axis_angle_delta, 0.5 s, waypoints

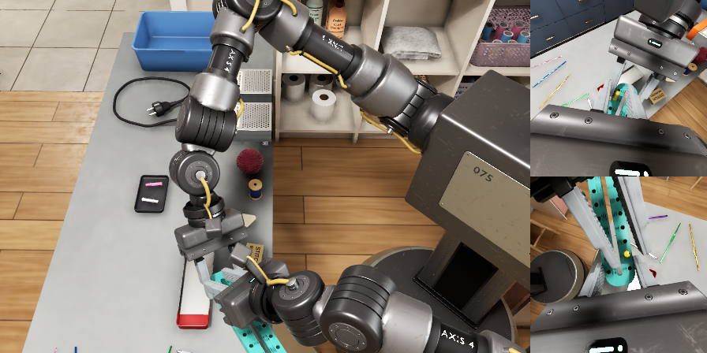R 558 -268 898, 25 59 -77, 96 -24 13, 50. L 572 -259 945, 11 -77 -63, -99 0 -17, 26. Camera 762 38 1675, -43 -44 -79, -72 70 0

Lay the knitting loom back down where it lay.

right position: 0.0 0.0 0.0; rotation: 0.95 -0.32 0.04 0.2; gripper: 4.0
left position: 0.3 0.0 -1.6; rotation: -0.30 -0.91 -0.29 0.1
